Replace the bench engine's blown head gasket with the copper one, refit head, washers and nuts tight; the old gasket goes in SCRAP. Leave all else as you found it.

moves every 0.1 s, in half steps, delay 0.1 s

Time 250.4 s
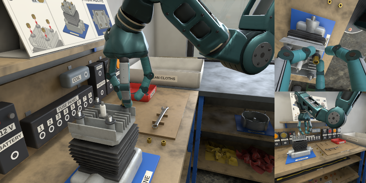C522 R492545354500600499582499443029t500481652i517510652m475514655e558522361

R459504473m509495496
R483504463m505497498
R515498465m501500500
R539500463
R545500474i493496498
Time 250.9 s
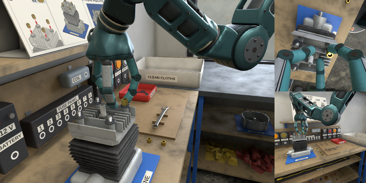C522 R488545349501600500582499442028t500479652i523513654m483510652e557521357

R540502500
R524504530i499499499
R514504551
R500504554t500507498
R479496535
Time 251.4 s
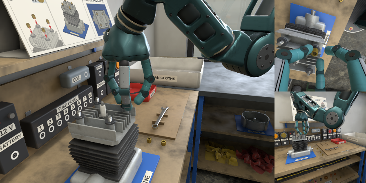C522 R494545352500600500582499442025t500478653i517510652m483510652e561524361

R462498507t500501500
R453502487
R476504482t500499500m508495497
R513502482
R524498490m501499500
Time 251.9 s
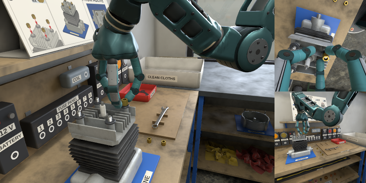C522 R488546351501600500582499442025t500479652i518510652m482510652e557522359

R516496496
hold
hold
hold
hold
